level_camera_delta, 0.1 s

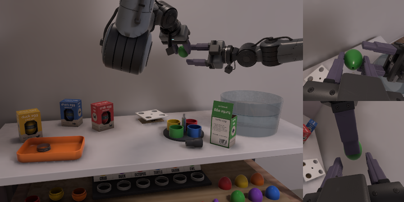R 155 95 1080, -90 4 44, 22 -82 52, 54. L 118 75 1070, 38 57 73, 90 -3 -44, 40. Base. Camera 371, 0 25 97, 100 0 0

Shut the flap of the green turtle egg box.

R538507466491501500510 L499504497501500502498 B500500500
